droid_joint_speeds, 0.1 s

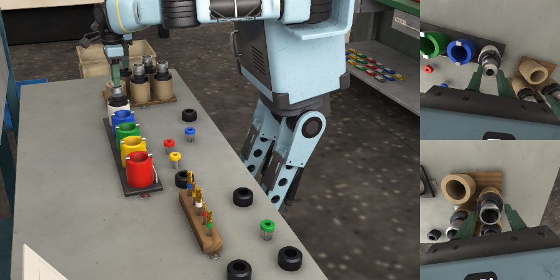R joints 103 61 -112 106 -95 70 -144, 426 -344 130, 1 0 -100, 18 -98 0, 63. L joints 99 -9 -103 58 -84 78 -113, 484 -96 160, 0 0 -100, 1 -100 0, 31. Torso joints 505. Base. Camera 652 1359 727, -27 -83 -48, -95 31 0

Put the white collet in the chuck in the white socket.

[-0.02, -0.01, 0.00, -0.03, 0.00, -0.02, -0.02, 0.43, -0.02, -0.03, -0.01, -0.07, 0.00, 0.00, -0.03, 0.80, 0.000, 0.000, 0.000, 0.00]
